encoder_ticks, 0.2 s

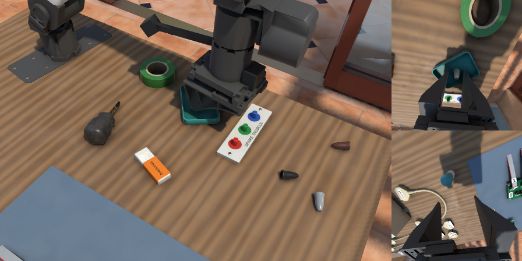R joints 1 28 70 85 91 4, 399 -296 121, -6 -2 -100, 5 100 -2, 75. L joints -11 21 104 57 90 -7, 352 362 16, -4 0 -100, -8 100 0, 32. Camera 623 9 448, -40 52 -75, 76 64 3
2056,2371,2841,3017,3082,2088,75,1924,2292,3228,2695,3074,1974,32

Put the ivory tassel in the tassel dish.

2056,2371,2841,3017,3082,2088,75,1924,2285,3213,2730,3074,1974,32
